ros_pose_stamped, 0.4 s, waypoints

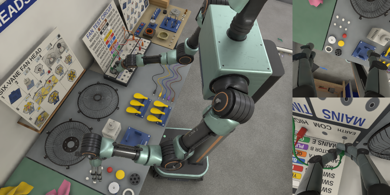R 576 -339 880, 59 -30 -75, 19 96 -23, 0, tips 0 -7 143, 12 -3 142, -12 14 147. L 529 341 1079, 0 0 -100, 0 -100 0, 126, tips 0 75 145, 12 -74 147, -12 -74 147. Base. Camera 356 581 2070, -1 -51 -86, -100 -5 5
right_pose: {position: {x: 0.5757, y: -0.3388, z: 0.8802}, orientation: {x: 0.055, y: 0.935, z: -0.139, w: 0.322}}
right_gripper: {position: 0.0000}
right_thumb: {thumb_x: 0.0000, thumb_y: -0.0065, thumb_z: 0.1429}
right_index: {index_x: 0.0115, index_y: -0.0029, index_z: 0.1415}
right_middle: {middle_x: -0.0115, middle_y: 0.0136, middle_z: 0.1469}
left_pose: {position: {x: 0.5293, y: 0.3410, z: 1.0794}, orientation: {x: 1.000, y: 0.000, z: -0.001, w: 0.000}}
left_gripper: {position: 0.1261}
left_thumb: {thumb_x: 0.0000, thumb_y: 0.0751, thumb_z: 0.1454}
left_index: {index_x: 0.0115, index_y: -0.0741, index_z: 0.1465}
left_middle: {middle_x: -0.0115, middle_y: -0.0741, middle_z: 0.1465}
base: {forward: 0.0000, left: 0.0000, turn_left: 0.000}

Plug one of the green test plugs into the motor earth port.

right_pose: {position: {x: 0.5749, y: -0.3389, z: 0.8715}, orientation: {x: 0.059, y: 0.930, z: -0.133, w: 0.338}}
right_thumb: {thumb_x: 0.0000, thumb_y: 0.0166, thumb_z: 0.1288}
right_index: {index_x: 0.0115, index_y: -0.0156, index_z: 0.1338}
right_middle: {middle_x: -0.0115, middle_y: -0.0183, middle_z: 0.1289}
left_pose: {position: {x: 0.5299, y: 0.3406, z: 1.0793}, orientation: {x: 1.000, y: 0.000, z: -0.001, w: 0.000}}
